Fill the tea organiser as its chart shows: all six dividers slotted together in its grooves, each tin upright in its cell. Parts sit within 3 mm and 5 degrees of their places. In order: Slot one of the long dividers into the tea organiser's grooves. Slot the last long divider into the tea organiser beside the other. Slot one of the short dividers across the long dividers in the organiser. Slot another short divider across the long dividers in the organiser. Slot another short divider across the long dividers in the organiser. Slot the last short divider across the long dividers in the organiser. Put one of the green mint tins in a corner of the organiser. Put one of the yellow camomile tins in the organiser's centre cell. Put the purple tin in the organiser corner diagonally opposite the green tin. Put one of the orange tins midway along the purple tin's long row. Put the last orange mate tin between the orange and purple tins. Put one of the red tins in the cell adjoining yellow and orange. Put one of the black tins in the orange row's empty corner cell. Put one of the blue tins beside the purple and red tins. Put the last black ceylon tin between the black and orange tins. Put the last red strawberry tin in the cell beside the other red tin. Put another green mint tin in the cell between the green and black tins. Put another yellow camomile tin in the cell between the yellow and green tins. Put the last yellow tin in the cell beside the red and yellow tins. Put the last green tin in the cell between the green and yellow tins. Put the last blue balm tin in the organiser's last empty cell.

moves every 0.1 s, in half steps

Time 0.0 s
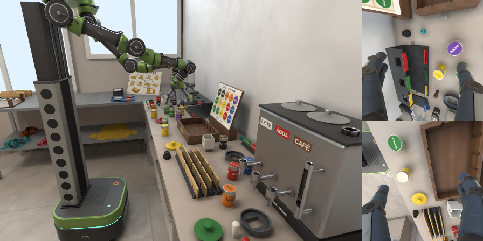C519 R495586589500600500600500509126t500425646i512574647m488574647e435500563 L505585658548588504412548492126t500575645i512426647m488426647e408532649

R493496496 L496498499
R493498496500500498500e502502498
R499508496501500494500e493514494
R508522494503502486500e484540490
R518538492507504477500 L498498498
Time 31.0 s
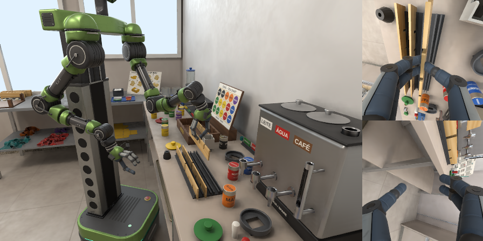C519 R443641476580543458532411469061t500460645i512539646m488539646e326569515 L523607496483597484596520522000t500509644i512492646m488492646e463582559

L493498636
L493498636502500498500
L493496634
L493494634
L495490632500500498500
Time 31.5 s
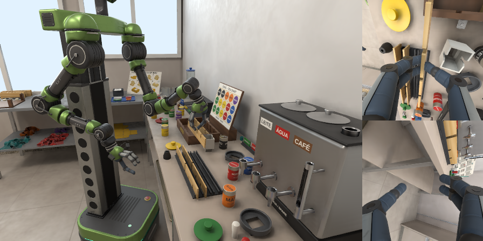C519 R443641476580543458532411469061t500460645i512539646m488539646e326569515 L522606526485598484596519522000t500509644i512492646m488492646e457593576

L495486632
L492478630
L494470630
L494464628500500498500
L494462628
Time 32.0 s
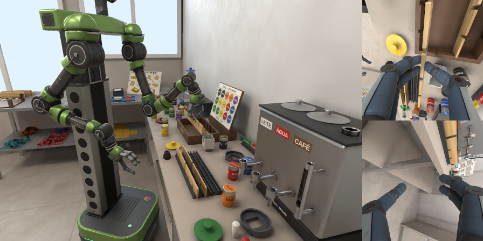C519 R443641476580543458532411469061t500460645i512539646m488539646e326569515 L521601554486598483596518522000t500509644i512492646m488492646e452597589

L494464628t500478488
L494466628502500498500
L494480624
L494502616
L495534590
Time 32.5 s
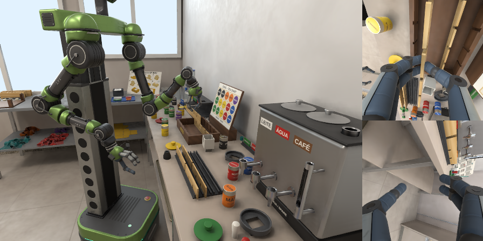C519 R443641476580543458532411469061t500460645i512539646m488539646e326569515 L520597581487598483596516522000t500509644i512492646m488493646e450599597

L497570553
L497584523
L499576504
L498550500
L500526500
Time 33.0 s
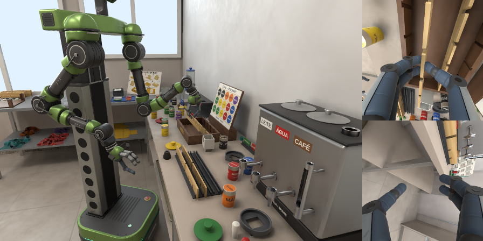C519 R443641476580543458532411469061t500460645i512539646m488539646e326569515 L520611585487598484596517522000t500509644i512492646m488493646e439601601

hold
hold
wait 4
L497500496
hold
hold
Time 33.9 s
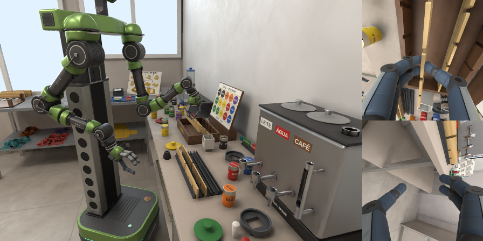C519 R443641476580543458532411469061t500460645i512539646m488539646e326569515 L520612585487598484596516522000t500509644i512492646m488493646e438601601

hold
L500498500
L500500500500500498500
L502502500499500496500
L502502500499502494500
L502502500499502494500
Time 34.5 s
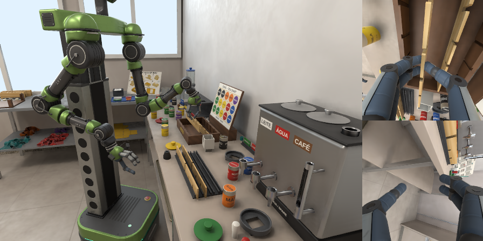C519 R443641476580543458532411469061t500460645i512539646m488539646e326569515 L520613585489598483597514521000t500509644i512492646m488493646e437601601

L500504500
L500508500
L500508500t500479489i500519490m500520489
L498508500
L498506502
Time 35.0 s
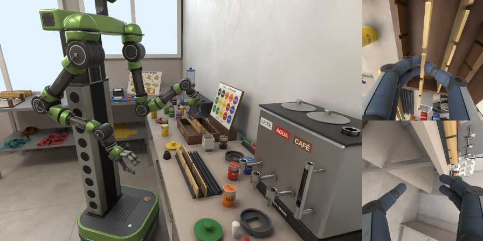C519 R443641476580543458532411469061t500460645i512539646m488539646e326569515 L520614585490598483597513521000t500509644i512492646m488493646e436601601

L499506504
L499506504
L499506504
L498506502
L500506500502500500500
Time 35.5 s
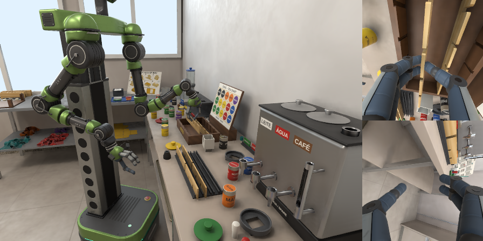C519 R443641476580543458532411469061t500460645i512539646m488539646e326569515 L520616586490598483597513521000t500509644i512492646m488493646e435602601

L500506498
L500508498
L499510496502500502500
L499512496
L500512498502500500500
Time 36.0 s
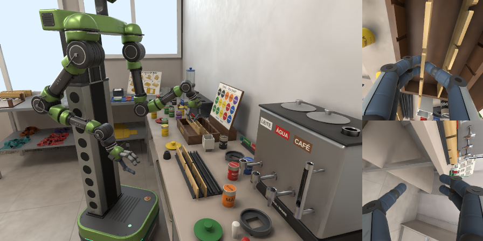C519 R443641476580543458532411469061t500460645i512539646m488539646e326569515 L520618585489598485597514521000t500509644i512493646m488493646e434602601

L500512500502500500500
L500512500
L500514498
L500514498
L500516498
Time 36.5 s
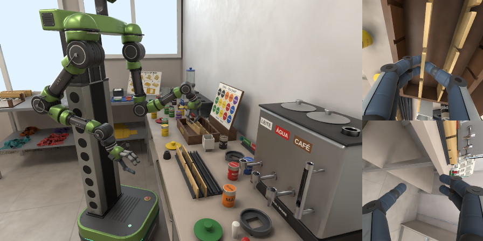C519 R443641477580543458532411469061t500460645i512539646m488539646e326569515 L520621586490598485597513521000t500509644i512492646m488493646e433602601

L499516496
L499516496
L499520496
L499524496
L502500498t500478488i500519491m500519491
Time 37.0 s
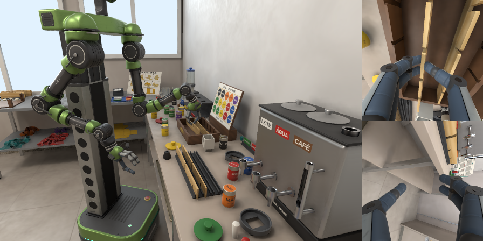C519 R442641477580543458532411469061t500460645i512539646m488539646e326569515 L520623585490598485597513521000t500509644i512492646m488492646e432602602

L502490498
hold
hold
hold
hold
L498502498
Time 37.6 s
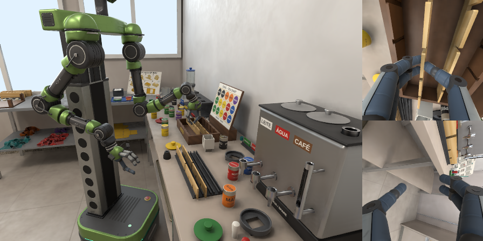C519 R443641476580543458532411469061t500460645i512539646m488539646e326569515 L520622585490598486597513521000t500509644i512492646m488492646e433602601

L498506498
L496510499
L498514498
L498514498
L500514498
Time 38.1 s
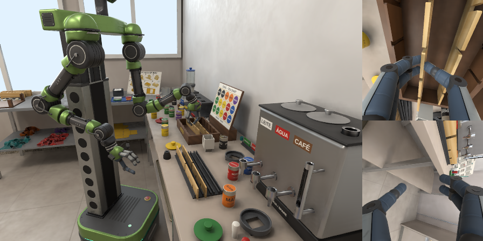C519 R443641477580543458532411469061t500460645i512539646m488539646e326569515 L520624585490598486597513521000t500509644i512492646m488492646e431602602

L500516498
L500516498
L500516498
L500514498
L500514498
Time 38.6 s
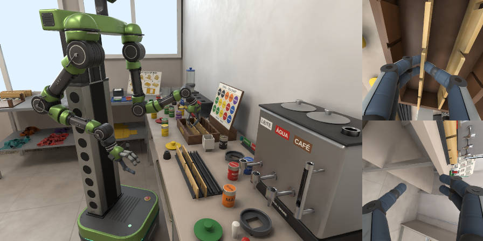C519 R443641477580543458532411469061t500460645i512539646m488539646e326569515 L520627585490598486597513521000t500509644i512492646m488492646e430602602

L498512500
hold
hold
R500498500t500501500i500499500m500499500 Lt500479489i500518491
R509494495502504498500t500509500i500491500m500491500 L498504500t500490495i500509496m500509496
R521488489503508495500t500512500i500488500m500488500 L498506500t500501500i500500501m500499500
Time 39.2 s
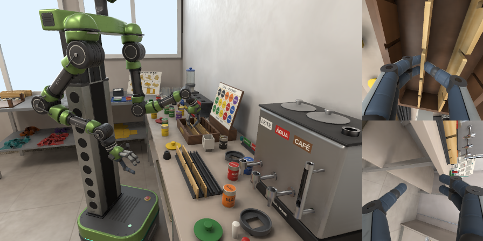C519 R443640476580543458532411468057t500463645i512537646m488537646e326569515 L520628585490598486597513521000t500509644i512492646m488492646e429602602

R536478481507514491500t500512500i500488500m500488500 L498504500t500502500i500499500m500498500
R549470475508518487500t500512500i500488500m500488500 L498502500t500502500i500497500m500497500
R560462467512524482500t500512500i500488500m500488500 L500498500t500502500
R566458464512526482500t500508500i500492500m500492500 L500494500
R565454462513526480500t500506498i500495499m500495499 L500488500
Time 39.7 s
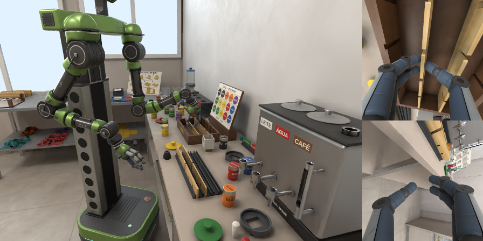C519 R453634470577538449518411459021t500481645i512519647m488519647e333576514 L520628585490598486597513521007t500513644i512489646m488489647e429602602

R564452465513526480500t500502500i500497500m500497500 L500484500i500497500m500497500
R560452465515526480500t500506499i500495499m500495499 L500470498497500496500t500501501
R558450467515524480500t500514494i500489496m500489496 L497456492495500493500t500502501
R556450468516524482500t500502500i500498500m500498500 L493436477488502484500t500502501
R554448468516524482500t500506498i500494499m500494499 L486424460480502477500
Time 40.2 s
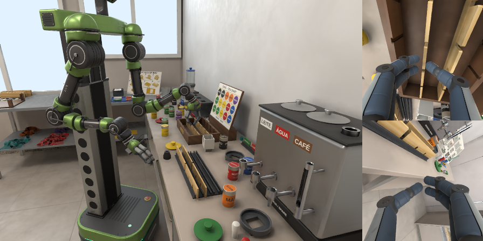C519 R467623462572534439496415448001t500492642i512510644m488510644e344585512 L520621583494598483597510521011t500514645i512486646m488486647e430602602

R550448469516522482500t500492504i500504503m500504503 L470424444472506474500
R548446469515522480500t500494503 L454434432466510475500
R546446471515522480500i500504501m500504501 L432452423459514482500
R545444473515520480500i500502500m500502500 L414468419456516490500
R543444476517520479500 L398484422454518501500
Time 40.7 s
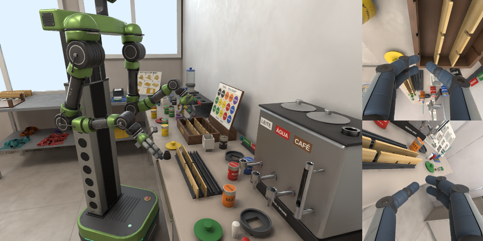C519 R478612456566531431474424441012t500485646i512514646m488514646e355592509 L510608568507591458599498513012t500515645i512486646m488486647e415601605

R541444476518520481500 L388496423453520509500
R541444476518518481500 L383504430454520515500
R539444476518518481500 L382508436454518519500
R537444478517518479500 L381506444455514523500
R536446481520518481500 L384502450455512527500
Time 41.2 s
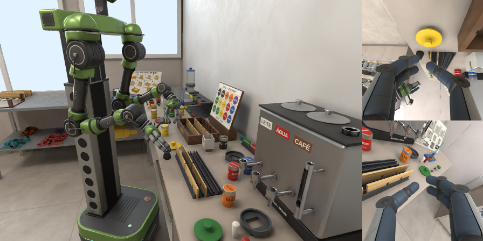C519 R487600450560532427455437436012t500485646i512514647m488514647e367597506 L484608552492571431599510498012t500515645i512486646m488486647e393596611

R536448481520518481500 L387496458456508529500
R536450481522518483500 L392490463458506528500
R536456481522516483500 L397484470460502528500
R536460481524516484500 L404482477462500528500
R536466483526518486500 L409484485466496529500
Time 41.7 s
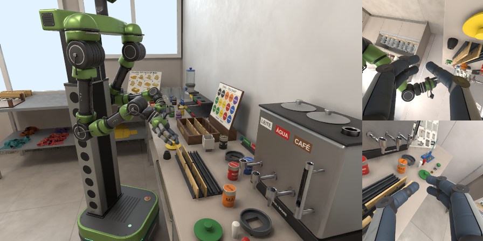C519 R494590446555537425440455434013t500485646i512514647m488514647e381601501 L461605544477543413595528489012t500515645i512486646m488486647e374585616

R538470482528518486500 L414488492472494530500
R538480484531518490500 L417498500478494531500
R540488484533518491500 L418512508486496532500
R542500484534520495500 L421532515498498531500
R544512486536520499500 L423552523510500529500
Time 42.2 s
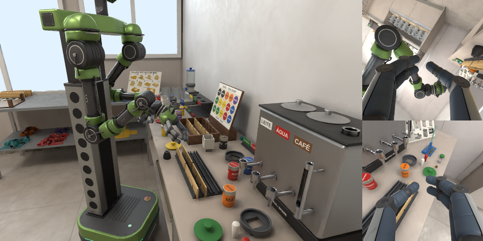C519 R503586442547550428427475436013t500485646i512514647m488514647e397602496 L442605544473524407587548487012t500515645i512486646m488486647e360572620

R545530488539520505500 L428570533522502523500
R543544490540520508500 L433582540531506520500
R541556490540522512500 L442588547539510517500
R537564493541522516500 L449592552542514514500
R536568495541522518500 L456590559546516512500
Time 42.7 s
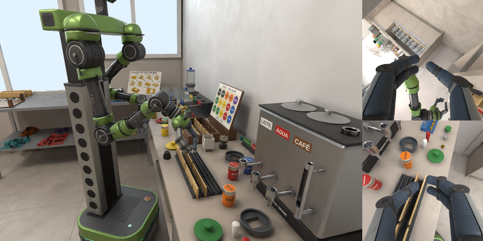C519 R512597440532573439419488443013t500485646i512514647m488514647e412600490 L428623553464540415578562496012t500515645i512486646m488486647e354566619

R532568497541522520500 L461588564546516510500
R528564500541524520500 L466580570548514509500
R524558501540526523500 L466576574548514509500
R521552503540526523500 L467570578548514509500
R519546505538528523500 L469566581546514508500
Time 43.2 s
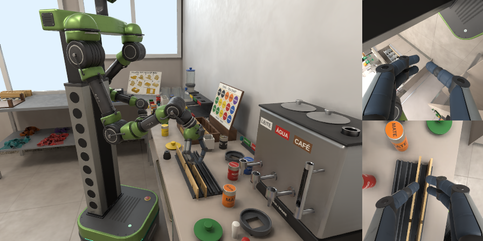C519 R518611440509592461411490456013t500485646i512514647m488514647e426596484 L420641568452562438573567511012t500515645i512486646m488486647e355567620

R515540508538528525500 L471558583546514508500
R514536510536528525500 L474552585546512510500
R512526510532528524500 L477542580544510508500
R508520511527526520500 L480536574537508507500
R505512509523520517500 L484526559529508506500
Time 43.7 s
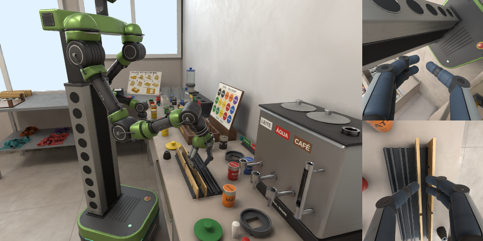C519 R520619443486598487406483472013t500485646i512514647m488514647e437590478 L414653585444575465571566526012t500515645i512486646m488486647e355567620

R503506508516514512500 L488518544523506505500
R501502504509508507500 L492508525
hold
hold
hold
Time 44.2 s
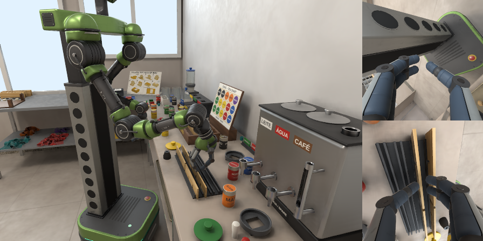C519 R521620444479598495405479477013t500485646i512514647m488514647e440588476 L413655591441577474570564531012t500515645i512486646m488486647e356568621

hold
hold
R500512500
R500526500
R500536500
R500536500500500498500
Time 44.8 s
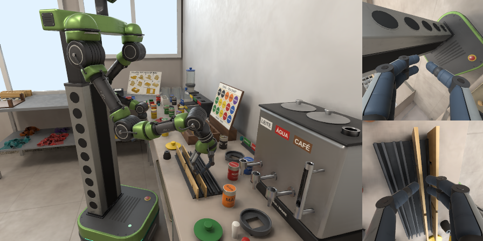C519 R521625444479598495405479477013t500485646i512514647m488514647e440588476 L413655591441577474570564531012t500515645i512486646m488486647e356568621

R498530500
R498524500
R498514500
hold
hold
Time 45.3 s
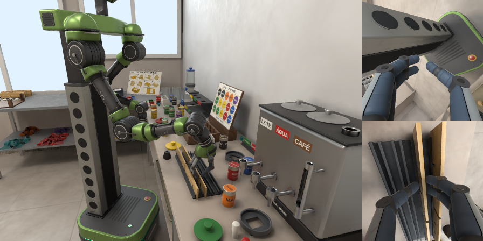C519 R521629443480598495405480477013t500485646i512514647m488514647e439589477 L413655591441577474570564531012t500515645i512486646m488486647e356568621

R498500502
hold
Rt500505500i500496500m500496500
Ri500495500m500495500
Rt500506500i500495500m500495500
Rt500506500i500495500m500495500
Rt500501500i500499500m500499500
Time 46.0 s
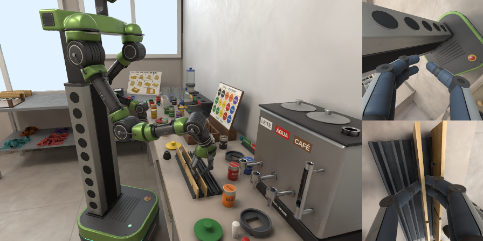C519 R521629444480598495405480477003t500490646i512511647m488510647e438589477 L413655591441577474570564531012t500515645i512486646m488486647e356568621

R498498500t500510495i500492497m500492497
Rt500519489i500485493m500485493
Rt500525484i500480489m500480489
R498496500t500523486
R498482500t500523487i500479490m500479490
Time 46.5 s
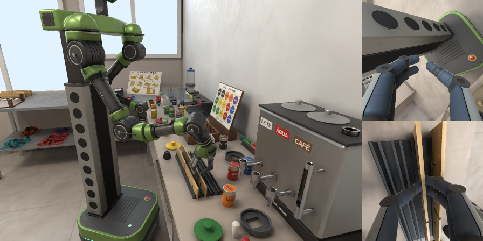C519 R521629444480598495405480477000t500492644i512509646m488509646e438589477 L413655591441577474570564531012t500515645i512486646m488486647e356568621

R498466500t500523487i500480490m500480490
R498448500
R498438502
R499420510500498500500
R501406524500494500500
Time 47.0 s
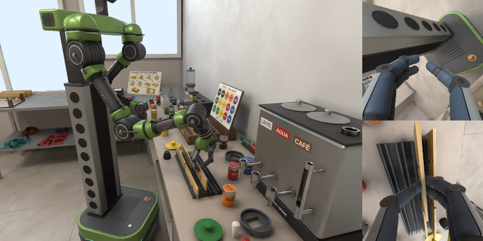C519 R521618444480598495405480477000t500492644i512509646m488509646e441588476 L413655591441577474570564531012t500515645i512486646m488486647e356568621

R502406554500482500500
R504420586500472500500
R504444613500464500500
R506464626500460500500
R505484631500458500500
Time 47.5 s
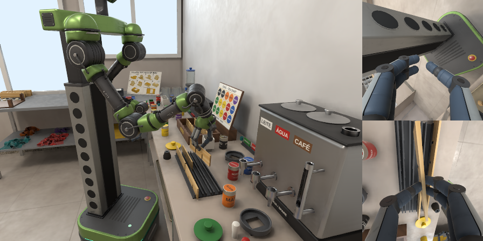C519 R522603462482598491411480458000t500492644i512509646m488509646e444587482 L413655591441576474570564531012t500515645i512486646m488486647e356568621

R505494633500456498500
R505498633500456498500
R505498635500456498500
R505498633502456498500
R505498633502456500500
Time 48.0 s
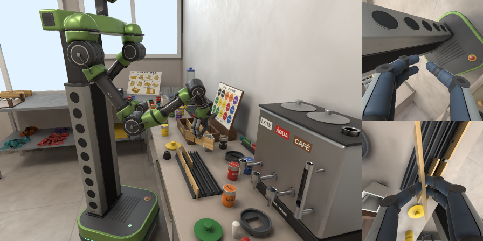C519 R524602491488598485430481432000t500492644i512509646m488509646e444588493 L413655591441577474570564531012t500515645i512486646m488486647e356568621

R505498633502456500500
R507498632502456498500
R505498633502456498500
R505500633502456498500
R505498633502456498500
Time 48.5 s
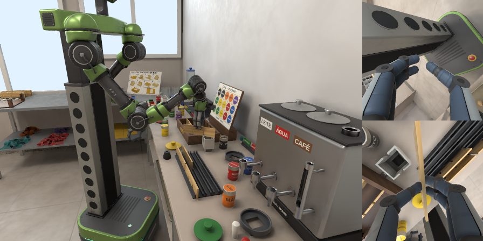C519 R526602520494598482456481412000t500492644i512509646m488509646e447586504 L413655591441576474570564531012t500515645i512486646m488486647e356568621

R505498631502456498500
R505498631502458498500
R505498631502458498500
R505498633502456498500
R507498630502456500500
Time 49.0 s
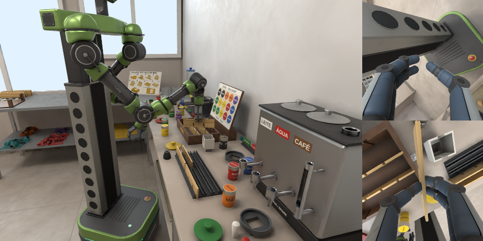C519 R528602549501598482487482403000t500492644i512509646m488509646e451581516 L413655591441576474570564531012t500515645i512486646m488486647e356568621

R505502631502456500500
R504506627504458499500
R502522615504460497500
R504538596504468497500
R501548564502478498500
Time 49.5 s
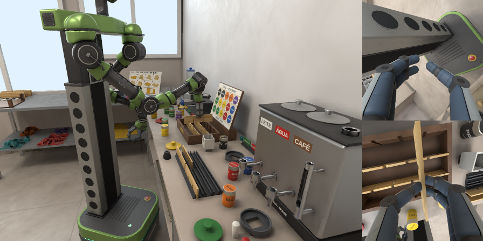C519 R529606575507598484517483403000t500492644i512509646m488509646e455573528 L413655592441576474570564531012t500515645i512486646m488486647e356568621

R501546534t500522488i500479489m500479489
R497530510502494500500
R498514500
hold
hold
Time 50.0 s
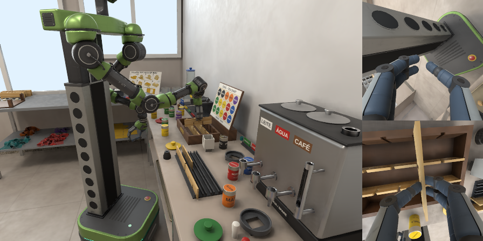C519 R529612580508599485523484404000t500492645i512509646m488509646e455572530 L413655592441576474570564531012t500515645i512486646m488486647e356568621

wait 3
R497498496
hold
R497498496
hold
hold
R498500500
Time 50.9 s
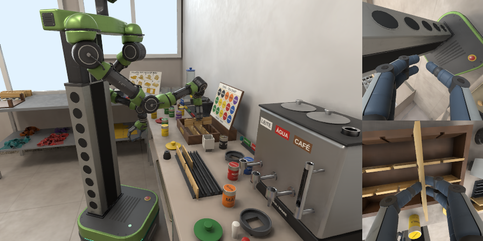C519 R529612579508599485522484404000t500492645i512509646m488509646e455572530 L413655592441576474570564531012t500515645i512486646m488486647e356568621

R498504500500500498500
R498506500
R498508500
R498506500
R498506498
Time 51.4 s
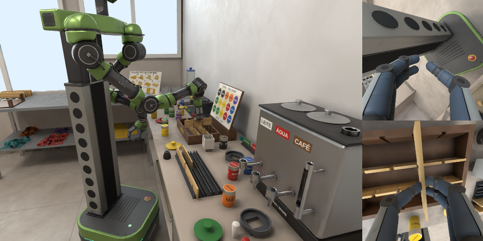C519 R529614580509598485522483404000t500492645i512509646m488509646e455573530 L413655592441576474570564531012t500515645i512486646m488486647e356568621

R498506498
R495506497
R493504497
R494504499
R496504499500500502500
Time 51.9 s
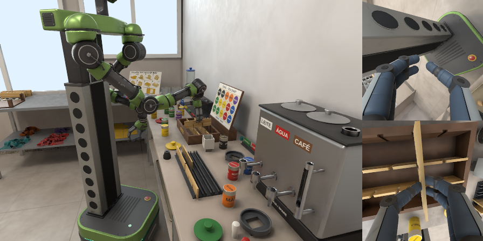C519 R529615580509598485522483404000t500492645i512509646m488509646e454574529 L413655592441576474570564531012t500515645i512486646m488486647e356568621

R498506498
R500506498499500504500
R502508500
R502508500499500504500
R502510500499500504500
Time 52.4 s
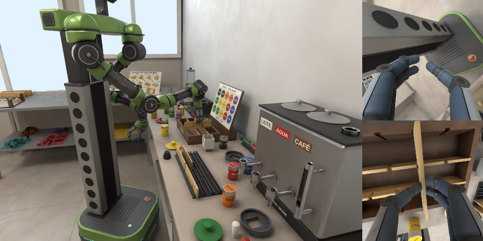C519 R529617580506599484523483404000t500492645i512509646m488509646e455572530 L413655592441576474570564531012t500515645i512486646m488486647e356568621

R500510500
R500512500
R498512500
R498512498
R498512498
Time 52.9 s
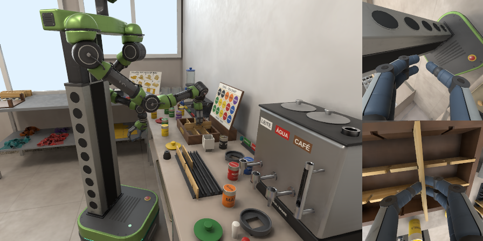C519 R529620580505599484523483404000t500492645i512509646m488509646e456571530 L413655592441576474570564531012t500515645i512486646m488486647e356568621

R498512498
R498512498
R498514498
R498514498
R498512498
